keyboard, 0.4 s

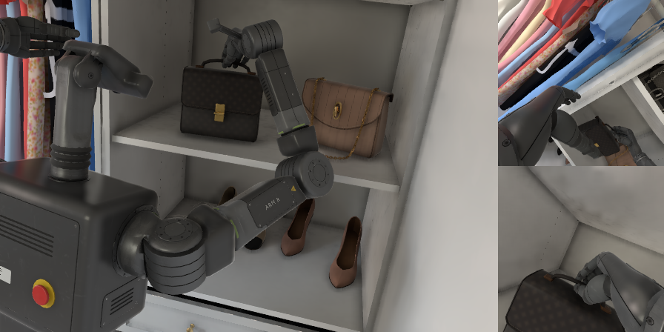R -46 138 1124, -33 75 57, -3 -62 79, 0, tips 15 41 123, 20 54 125, 3 47 123, -13 48 122, -28 49 109. L -364 88 913, 87 3 50, 50 -9 -86, 96, tips 15 12 123, 21 -106 124, 4 -106 125, -13 -107 122, -28 -104 102. Camera 754, 4 35 94, 99 -10 0

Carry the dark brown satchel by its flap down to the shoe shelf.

R> r2 s1
